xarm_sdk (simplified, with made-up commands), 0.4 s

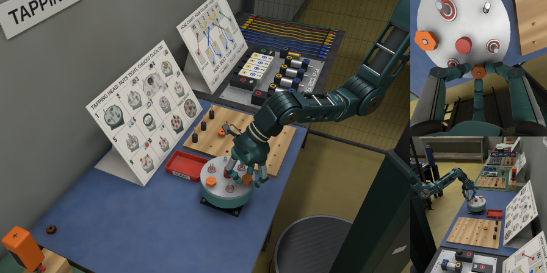R 37 456 98, 0 -1 -100, -14 -99 1, 31, tips 0 -25 152, 21 12 153, -20 11 152. Base. Camera -535 771 846, 70 -23 -68, -32 -95 -1
arm.set_servo_cartesian([37.2, 455.9, 97.7, 179.7, 0.2, -8.0])
arm.set_gripper_position(178)
arm.move_thumb(0.0, -24.7, 152.2)
arm.move_index(20.6, 11.9, 152.6)
arm.move_middle(-19.8, 11.4, 152.3)
base.move(0.0, 0.0, 0.0)

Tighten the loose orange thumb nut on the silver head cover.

arm.set_servo_cartesian([37.3, 456.3, 97.7, 179.9, 0.2, -13.0])
arm.set_gripper_position(68)
arm.move_thumb(0.0, -18.6, 150.6)
arm.move_index(12.1, 7.3, 149.5)
arm.move_middle(-12.0, 7.2, 149.6)
